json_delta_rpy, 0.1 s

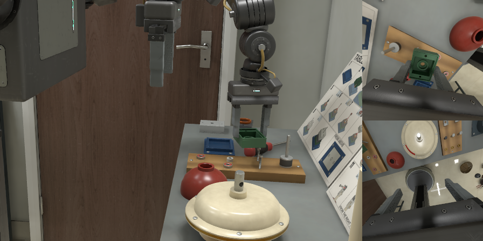R 363 -134 294, 0 0 -100, 0 -100 0, 110. L 537 154 106, 0 0 -100, -96 -26 0, 58. Base. Camera 475 -918 444, -9 95 -29, 99 11 4

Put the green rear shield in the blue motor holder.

{"left": {"position": {"x": -9.4, "y": 21.4, "z": -3.3}, "rotation": {"roll": 0.2, "pitch": -0.1, "yaw": -1.6}, "grip": 0.43}}
